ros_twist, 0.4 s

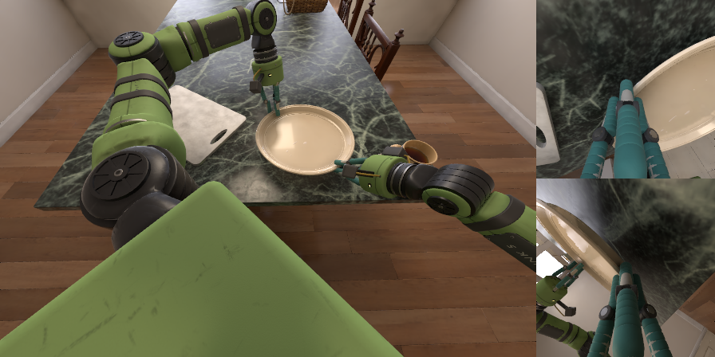R 427 97 65, 18 74 -64, -15 -63 -76, 9. L 471 372 68, -3 -28 -96, 77 -62 15, 18. Camera 100 46 456, 37 36 -86, 69 -72 0

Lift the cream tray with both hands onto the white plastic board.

right_twist: {linear: {x: -0.081, y: 0.163, z: 0.022}, angular: {x: 0.00, y: -0.01, z: 0.17}}
right_gripper: {position: 0.000}
left_twist: {linear: {x: -0.129, y: 0.167, z: 0.022}, angular: {x: 0.01, y: 0.01, z: 0.17}}
left_gripper: {position: 0.000}
